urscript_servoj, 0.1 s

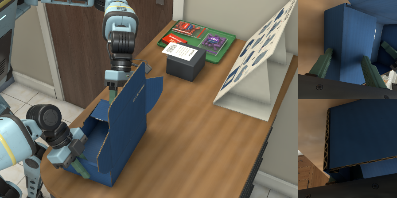R joints 95 42 -88 115 -135 79 -101, 529 -170 28, 51 -1 -86, 4 100 1, 9. L joints 97 37 -82 99 -92 56 -129, 530 53 75, 16 -58 -80, -18 -82 55, 57. Torso joints 451. Base. Camera 933 -725 923, -27 68 -68, 93 36 0
servoj([1.6570, 0.7312, -1.5427, 1.9988, -2.3523, 1.3828, -1.7591]) # right
rq_move(234) # right
servoj([1.6931, 0.6420, -1.4289, 1.7303, -1.5998, 0.9745, -2.2525]) # left
rq_move(123) # left
set_torso([0.451])
set_base([0.000, 0.000, 0.0000])

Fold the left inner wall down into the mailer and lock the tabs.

servoj([1.6449, 0.7291, -1.5472, 1.9920, -2.3636, 1.3682, -1.7500]) # right
rq_move(245) # right
servoj([1.8008, 0.5577, -1.5573, 1.7902, -1.8453, 1.0652, -1.9934]) # left
rq_move(127) # left
set_base([0.000, 0.000, -0.0001])
